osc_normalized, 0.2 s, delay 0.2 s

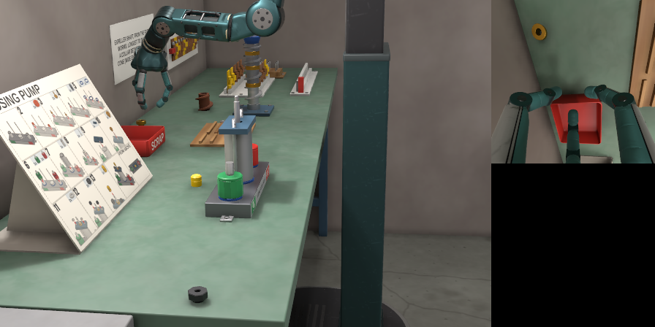R 481 -43 102, 10 1 -100, -81 58 -8, 42, tips 0 -30 153, 26 15 153, -25 15 153. Base. Camera -132 1717 477, 18 -94 -29, -98 -18 -3

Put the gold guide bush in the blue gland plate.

[0.116, -0.237, -0.086, 0.023, -0.020, -0.219, 0.42, 0.000, 0.000, 0.000, 0.000, 0.000, 0.000, 0.000, 0.000, 0.000, 0.000, 0.000, 0.000]
